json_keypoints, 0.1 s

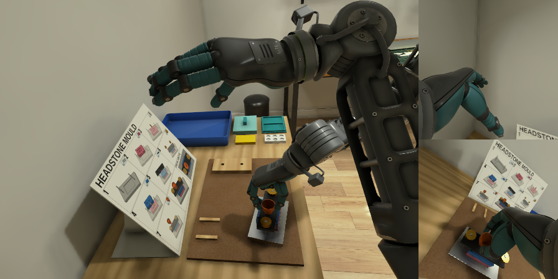R 444 -115 916, 0 0 -100, 98 -19 0, 29, tips 15 24 124, 24 67 126, 6 68 125, -10 43 56. L 558 30 1296, 81 -15 -57, -52 -64 -57, 96, tips 15 12 123, 21 -106 124, 4 -106 125, -13 -107 122. Camera 465 371 1435, 18 -83 -53, -98 -14 -13
{"right": {"points": [443.6, -115.1, 1036.0, 420.0, -110.0, 916.0, 467.9, -119.5, 916.1], "thumb": [15.4, 23.7, 124.4], "index": [24.3, 67.4, 125.5], "middle": [5.9, 67.6, 124.9], "ring": [-10.0, 42.7, 55.6]}, "left": {"points": [461.8, 48.2, 1364.9, 528.0, -7.0, 1263.3, 588.8, 66.8, 1329.0], "thumb": [15.0, 12.0, 123.1], "index": [21.1, -105.7, 124.2], "middle": [4.0, -106.2, 125.3], "ring": [-12.6, -106.9, 121.5]}}

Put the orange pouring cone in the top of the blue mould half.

{"right": {"points": [443.7, -115.2, 1031.0, 427.3, -111.5, 911.0, 460.6, -118.0, 911.1], "thumb": [16.6, 35.2, 122.2], "index": [22.8, 59.0, 123.4], "middle": [5.6, 63.8, 123.8], "ring": [-10.0, 42.8, 55.6]}, "left": {"points": [461.9, 48.3, 1365.0, 528.2, -7.0, 1263.4, 588.9, 66.9, 1329.1]}}
